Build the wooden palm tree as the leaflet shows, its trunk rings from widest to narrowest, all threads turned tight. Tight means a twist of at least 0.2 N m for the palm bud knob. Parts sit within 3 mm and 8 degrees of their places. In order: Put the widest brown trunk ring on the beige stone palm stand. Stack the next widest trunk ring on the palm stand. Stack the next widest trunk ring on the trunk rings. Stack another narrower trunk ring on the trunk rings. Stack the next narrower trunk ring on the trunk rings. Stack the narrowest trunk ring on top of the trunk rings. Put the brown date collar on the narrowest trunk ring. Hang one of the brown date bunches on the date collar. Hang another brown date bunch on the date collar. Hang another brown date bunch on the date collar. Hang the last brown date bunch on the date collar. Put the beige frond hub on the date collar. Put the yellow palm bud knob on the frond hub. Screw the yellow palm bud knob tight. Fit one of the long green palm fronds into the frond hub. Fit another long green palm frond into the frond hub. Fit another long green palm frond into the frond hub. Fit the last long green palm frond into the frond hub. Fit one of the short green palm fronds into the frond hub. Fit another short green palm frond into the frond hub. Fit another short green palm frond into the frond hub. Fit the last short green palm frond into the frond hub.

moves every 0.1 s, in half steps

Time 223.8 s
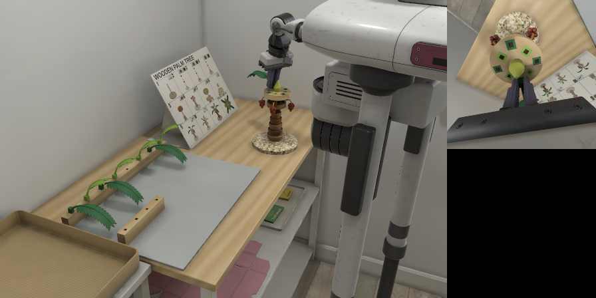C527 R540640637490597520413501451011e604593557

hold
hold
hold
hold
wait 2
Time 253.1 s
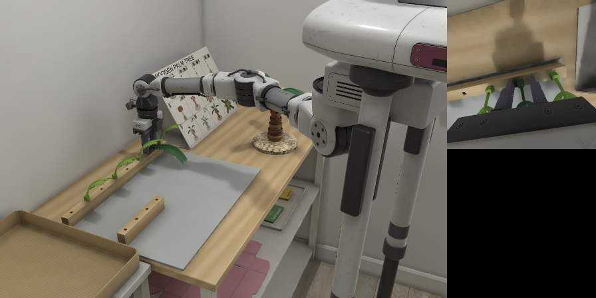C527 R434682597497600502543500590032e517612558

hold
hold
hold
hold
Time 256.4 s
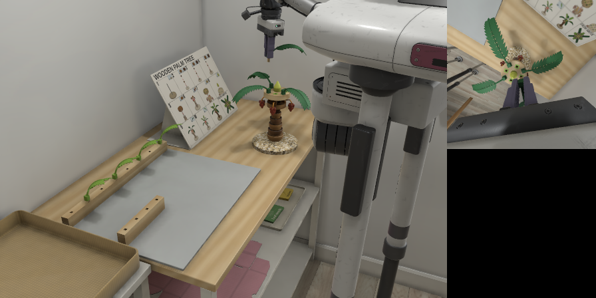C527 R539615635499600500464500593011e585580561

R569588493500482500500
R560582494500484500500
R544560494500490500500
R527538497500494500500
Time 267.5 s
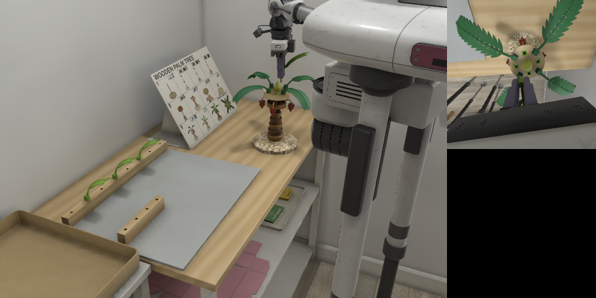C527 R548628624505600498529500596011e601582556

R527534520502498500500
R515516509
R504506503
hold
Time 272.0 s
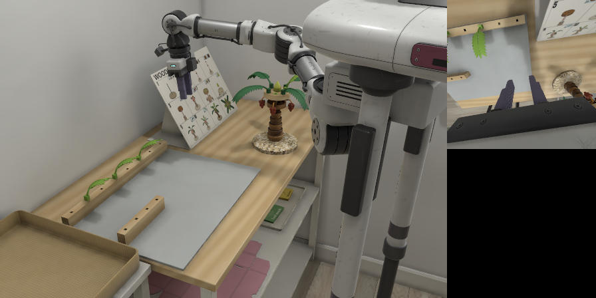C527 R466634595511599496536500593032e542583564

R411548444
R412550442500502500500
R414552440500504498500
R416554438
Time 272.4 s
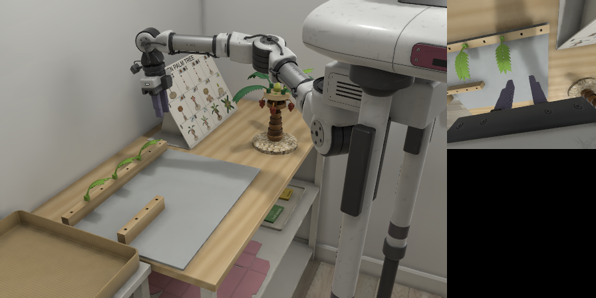C527 R448644583512599495538500592032e526589560

R416556438498502498500
R419556437498502498500
R422556433498504498500
R426558432
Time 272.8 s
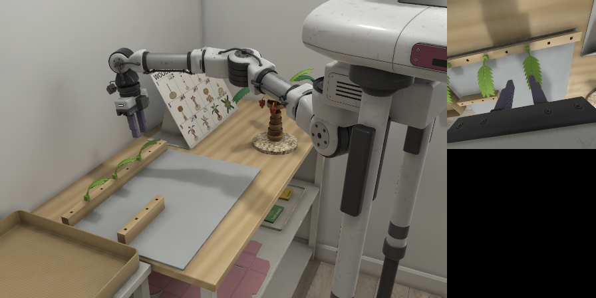C527 R431656570514599494540500592032e510596553

R428560433500502500500
R433558436500502498500
R440552441498504498500
R458540455
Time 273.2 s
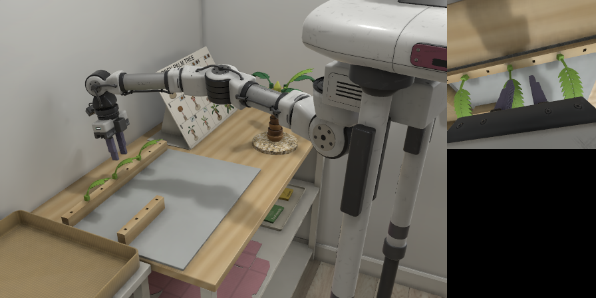C527 R418667559516599493541500591032e495604541

R473526470
R488510487
hold
R500500502
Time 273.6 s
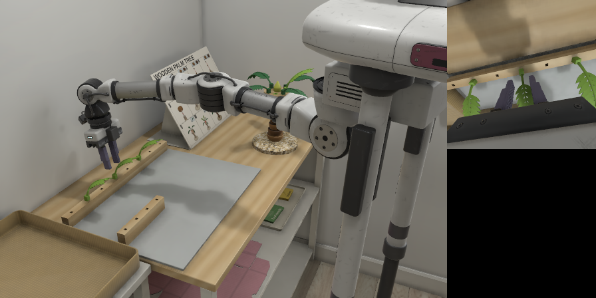C527 R413671553516598493542500591032e491606537

hold
R500502500
R502508500
R502520500
R504536501
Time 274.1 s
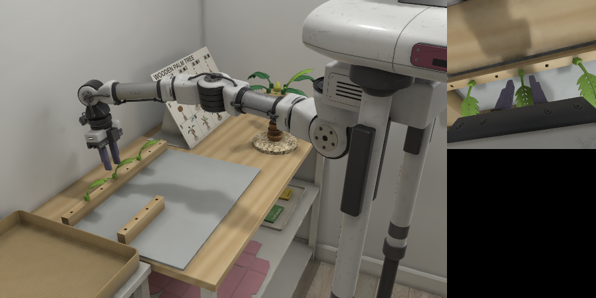C527 R413673553515599493542500591032e492607537

R507546497
R506540499
R504528499
hold
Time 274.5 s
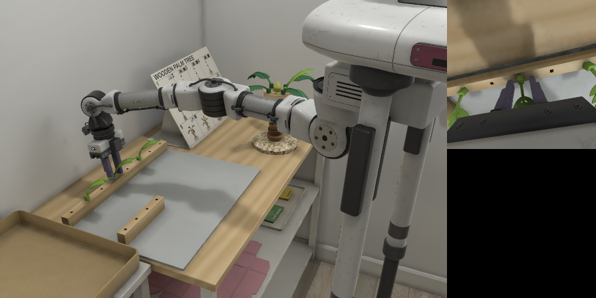C527 R414681553516598492542500591032e492611538

R502504500
hold
R500500500
R500500500500502500468
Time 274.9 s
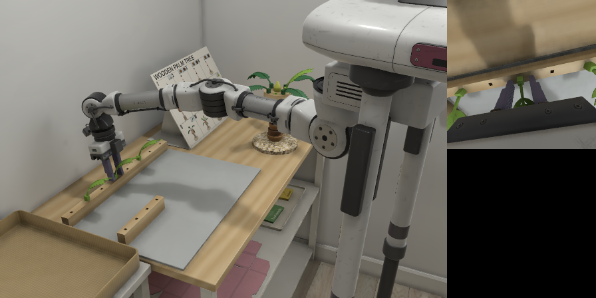C527 R415682553516599493542500591032e493611539

hold
R500500500
hold
hold
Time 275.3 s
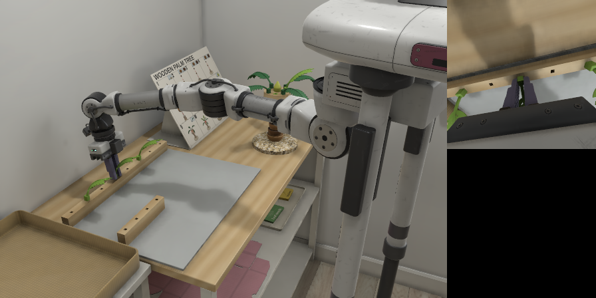C527 R415681553515599492543500590011e493611539

hold
R500498500
R500488500
R500470502
R503442505500502500500
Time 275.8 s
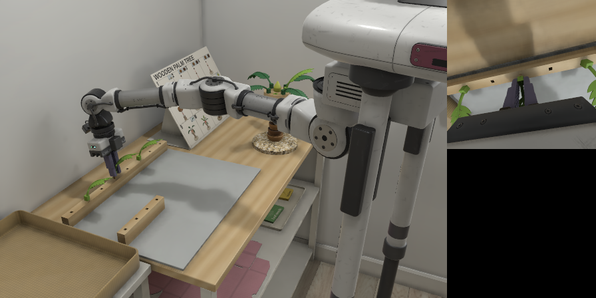C527 R415677553515598492543500590011e493610539

R508420510500506500500
R523412529500520500500
R537416548500534498500
R547420562498544498500
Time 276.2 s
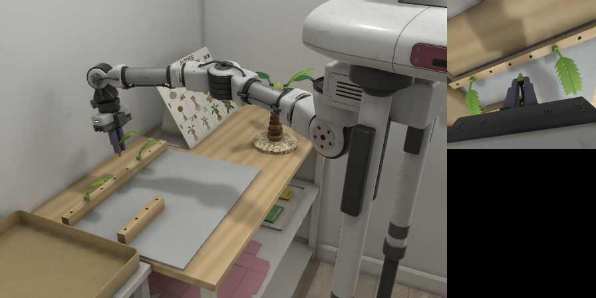C527 R420660560514599490558499581011e498601544

R549422563498546500500
R550422565500546500500
R554426566500548500500
R558432567498550500500
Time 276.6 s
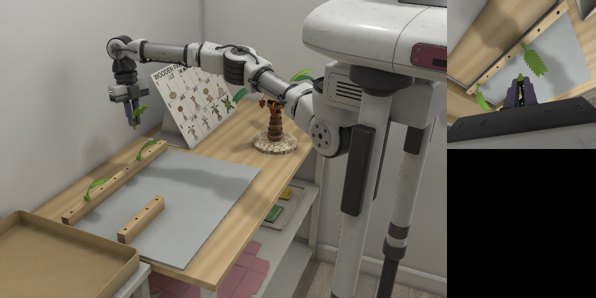C527 R431644574510598486582500557011e508593551

R562438569498552500500
R568446571498554498500
R572452569498558500500
R576460570500560500500
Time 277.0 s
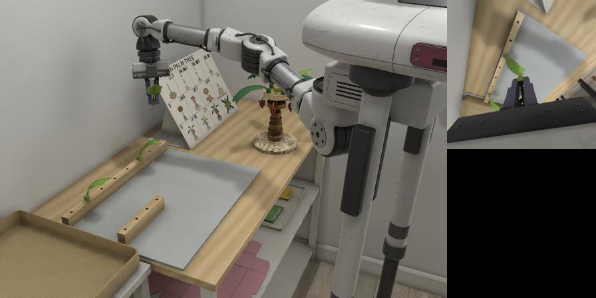C527 R445633588503598482598500520011e521587557

R580466571500560500500
R582472569498560500500
R584474568498562500500
R587474564498562500500
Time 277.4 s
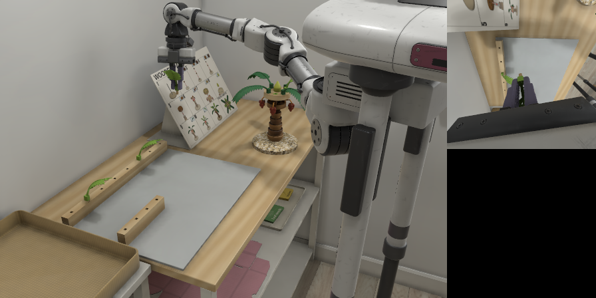C527 R462627602496598482597500476011e537583563

R590474561500562500500
R593472557500564500500
R595472554500564500500
R596476552498564500500
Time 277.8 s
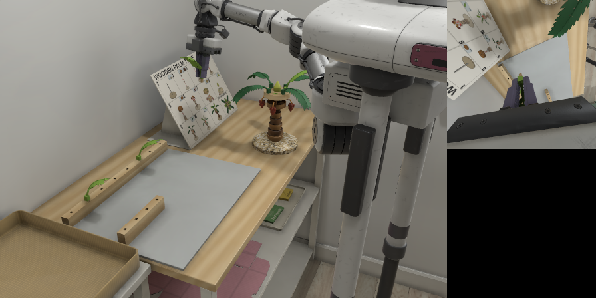C527 R482622614488598486577500436011e554579564

R598480548498562500500
R601490545500564502500
R604500541500564502500
R607512538500564500500
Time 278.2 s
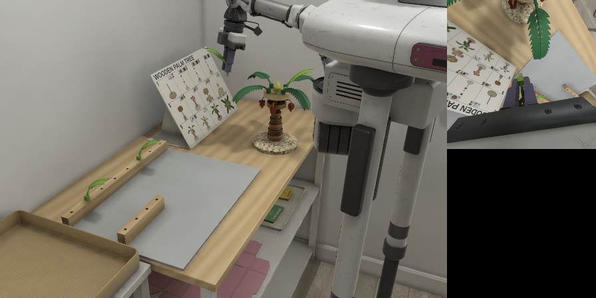C527 R503620622482598492540500408011e572576563

R605522535500564500500
R604532533500564500500
R602536529500562502500e580506479
R597540525500558502500
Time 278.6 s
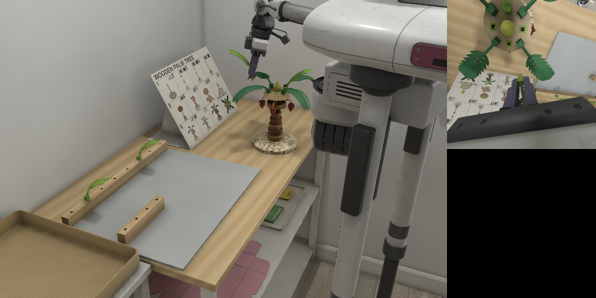C527 R524627628480598501496500400011e590575558

R586538521500552500500
R562530514500536500500
R539520510500522500500
R517510505500510500500
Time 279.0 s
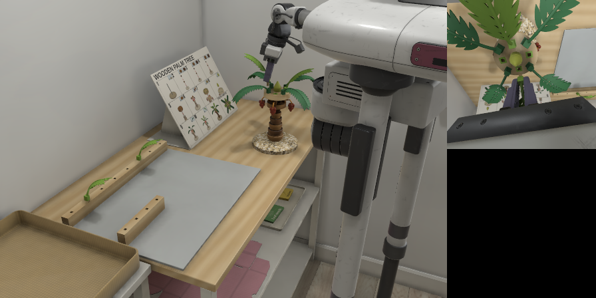C527 R536632631480598505473500404011e599576555

hold
hold
R500500498500500500500
hold
R500506500
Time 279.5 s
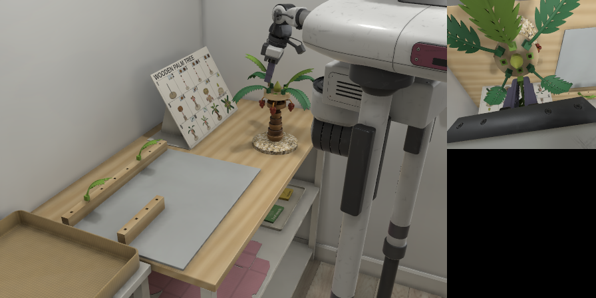C527 R536633631480598506472500404011e600576554

R500516500498500498500
R502522500
R502518500500502498500
R502514500
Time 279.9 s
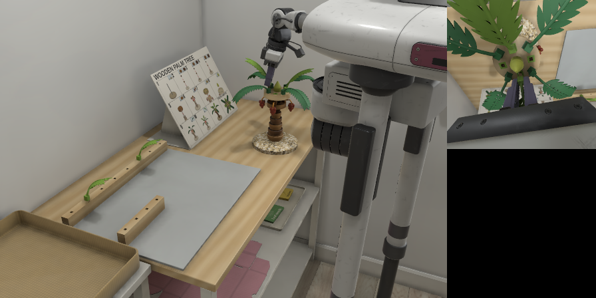C527 R537636631482598505471500404011e600577555

R500512500
R500510500
hold
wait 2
R500504500
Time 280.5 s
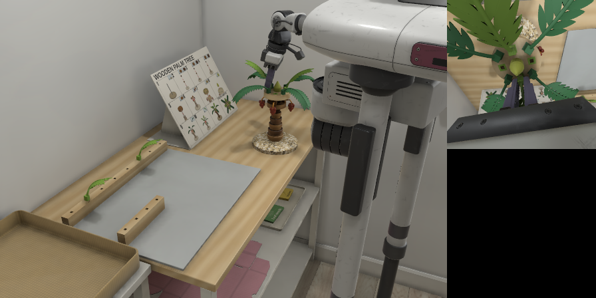C527 R537638631482598506471500404011e600578555

R500508500
R500512500
R500512500500500500510
R500508500500500500504
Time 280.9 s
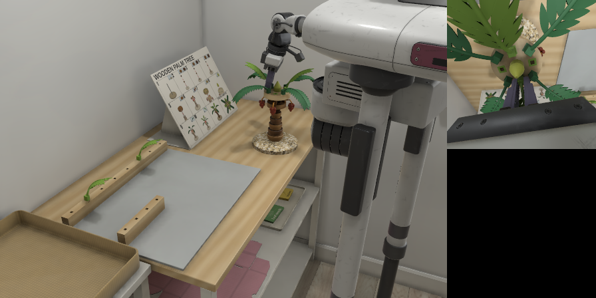C527 R537640631482598506471500404011e600579555

hold
hold
hold
hold
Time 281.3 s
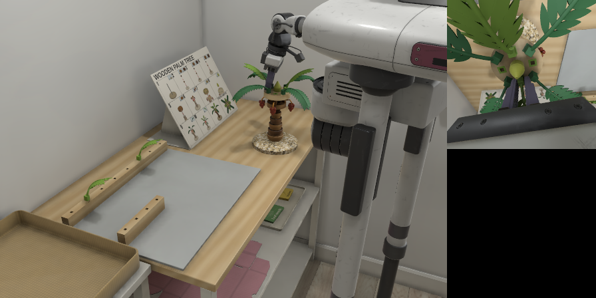C527 R537640631482598506471500404014e600579555

hold
R502490498
R505472497
R511442496
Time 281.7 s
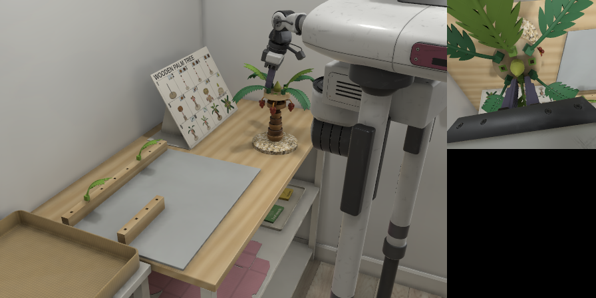C527 R537638631482598506471500404015e600578555

R510418490500496500500
R489418475500484500500e497480493
R458434457500470500517e493496503
R432458442498458500500e486504509
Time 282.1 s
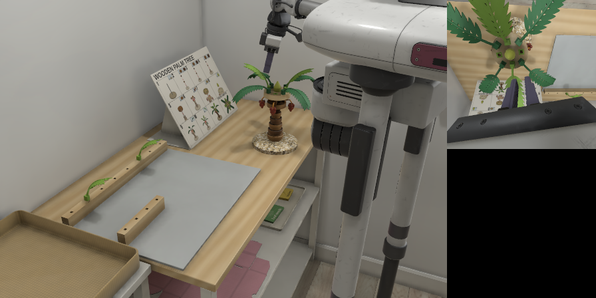C527 R533621625481598503485500401015e600574553

R416474432498452498500e478516518
R408488429500448498500e473522523
R408496431500448500500
R408504431500446500500
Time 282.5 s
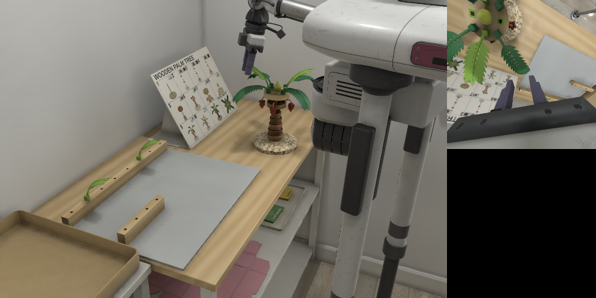C527 R514619611482598496522500402032e595577557

R408510429500446500500
R410518429500446500500
R410522431500448500500
R412524431500448500500
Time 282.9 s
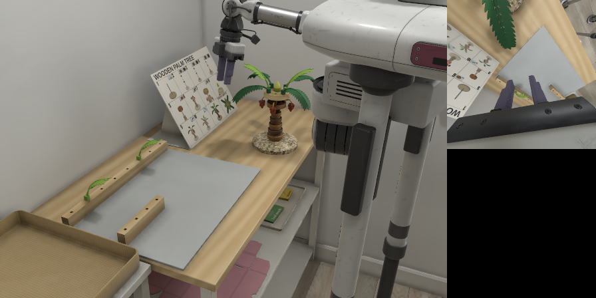C527 R495622596485598490557500418032e585578561

R412526431500448500500
R414528432498448500500
R414532432500448500500
R413534434500448500500
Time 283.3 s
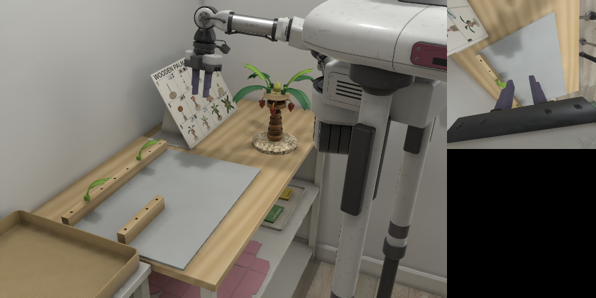C527 R477629582490598485583500445032e571582565

R413534434500448500500
R413534434500448500500
R413536434500448500500
R415536434500448500500
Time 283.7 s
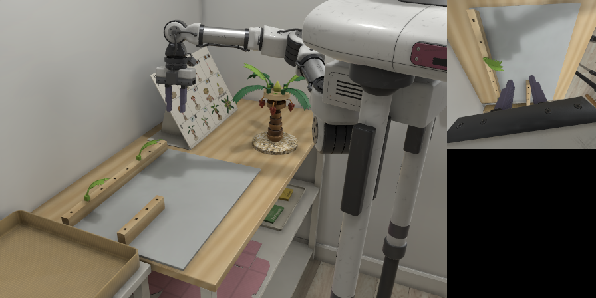C527 R459636569497598482598499479032e552586566

R415538434502448500500
R417540435502448500500
R417542437500448502500
R416542438500450502500
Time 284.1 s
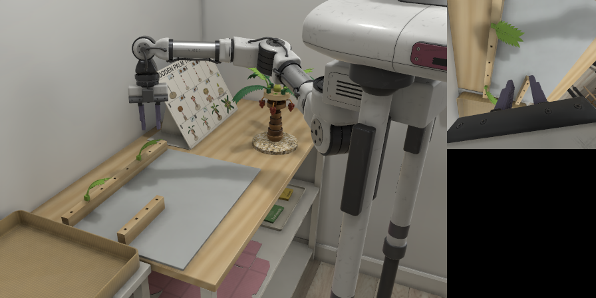C527 R444643557503598482599500512032e532591563

R416546438500450500500
R419546437502448500500
R418548439502448500500
R420548439500448502500
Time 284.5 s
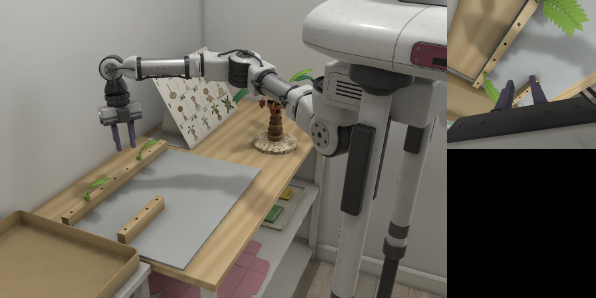C527 R425654543510598485586499552032e511597554

R420550439500448502500
R420554441502448502500
R420554441502448500500
R425552446502452500500
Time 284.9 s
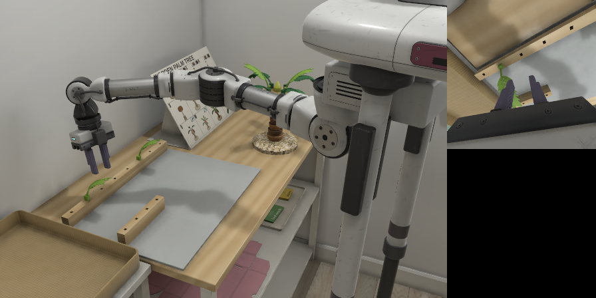C527 R408665531515598489561500580032e492603538

R434548452500456502500
R452536466500468502500
R470524478502480502500
R485510491502490502500
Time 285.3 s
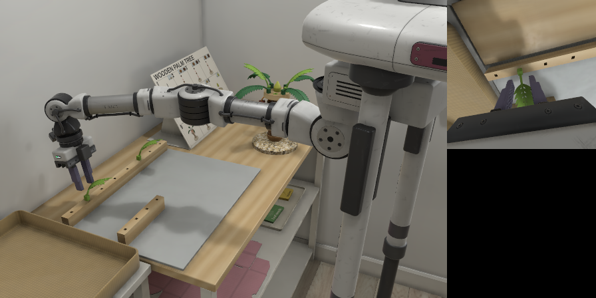C527 R399672524516598492543500590032e480608520

hold
hold
hold
hold
R500508500
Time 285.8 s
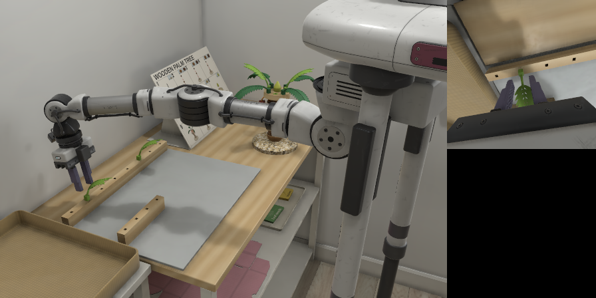C527 R399672524516599493542500591032e480609519

R500520500
R504536499
R505544497
R504540499
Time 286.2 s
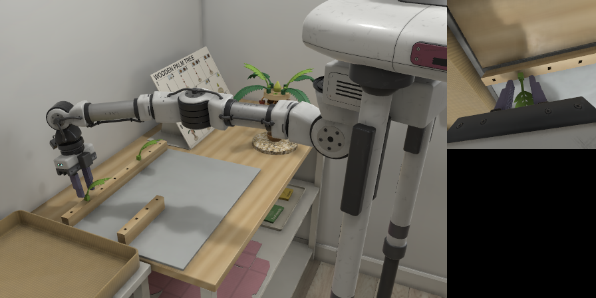C527 R400678524516599493542500591032e480612520

R504528499500500498500
R502514500
hold
R500500500
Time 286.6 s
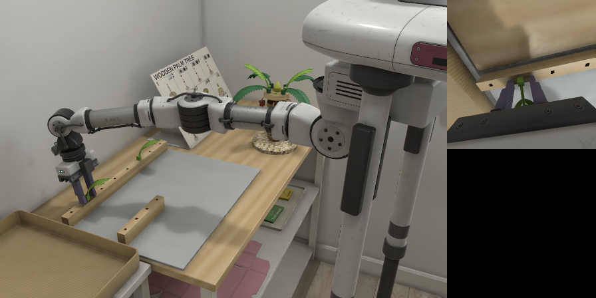C527 R400682524516598493542500591032e480614519

hold
R500500500500500500468
hold
hold
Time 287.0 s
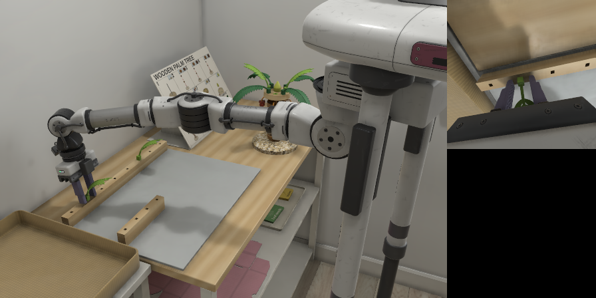C527 R400682524516598493542500591027e480614519

hold
hold
hold
R500496500
R500486500
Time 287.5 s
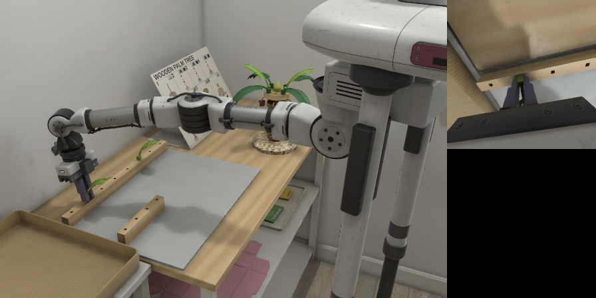C527 R400682524516598493542500591011e480614519

R502468500
R508440502500502500500
R521420506500506500500
R550420516500512500500
